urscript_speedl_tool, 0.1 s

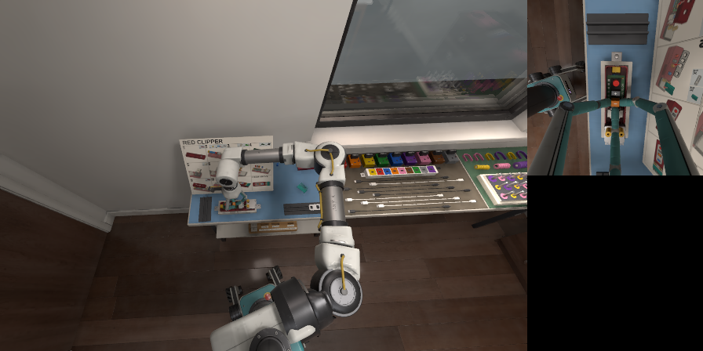R -138 957 388, -2 100 0, 43 1 90, 11, tips 0 -14 199, 12 8 199, -6 4 198. Base. Head -22 60. Camera 1013, 0 87 49, 100 0 0

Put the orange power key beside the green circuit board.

speedl(in_tool([-0.002, -0.001, -0.005, 0.00, 0.00, 0.00]), a=5)
rq_move(255)
set_thumb([0.000, 0.000, 0.000])
set_index([0.000, 0.000, 0.000])
set_middle([0.000, 0.000, 0.000])
set_base([0.000, 0.000, 0.00])
set_head([0.00, 0.00])
